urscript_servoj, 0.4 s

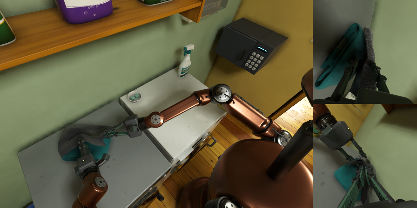R joints 128 16 -102 72 7 -13 63, 715 422 145, 47 85 -26, 63 -11 77, 5. L joints 112 113 -109 98 -44 11 -124, 752 524 97, 91 -14 -39, 38 -6 92, 45. Torso joints 155. Camera 330 475 842, 42 -43 -80, -65 -76 7
servoj([2.2274, 0.2840, -1.7885, 1.2599, 0.1282, -0.2205, 1.1061]) # right
rq_move(245) # right
servoj([1.9465, 1.9784, -1.9021, 1.7074, -0.7605, 0.1868, -2.1634]) # left
rq_move(172) # left
set_torso([0.155])

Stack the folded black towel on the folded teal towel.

servoj([2.2251, 0.2840, -1.7853, 1.2597, 0.1266, -0.2199, 1.1063]) # right
rq_move(255) # right
servoj([1.9382, 1.9611, -1.8924, 1.6962, -0.7760, 0.1846, -2.1408]) # left
rq_move(203) # left
